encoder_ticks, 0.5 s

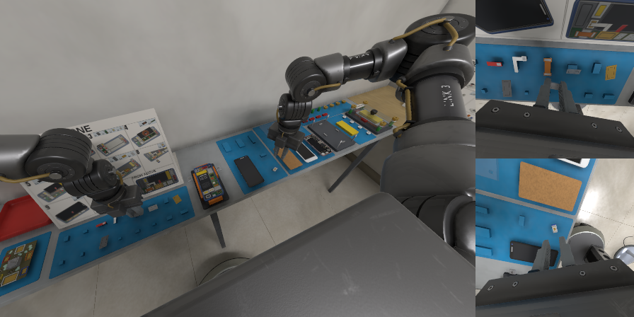R joints 115 51 -120 126 -73 7 42, 427 -341 105, 0 0 -100, -87 -49 0, 19. L joints 104 27 -117 121 -66 0 -8, 440 198 47, 0 0 -100, -15 -99 0, 17. Torso joints 634. Base. Camera 121 -31 563, 59 -26 -77, -40 -92 0
3359,2625,684,3479,1216,2128,2532,19,3230,2360,715,3427,1294,2051,1961,17,634,0,0,2048

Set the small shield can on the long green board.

3359,2626,684,3479,1216,2129,2531,19,3198,2111,772,3214,1285,2121,2083,15,634,0,0,2048
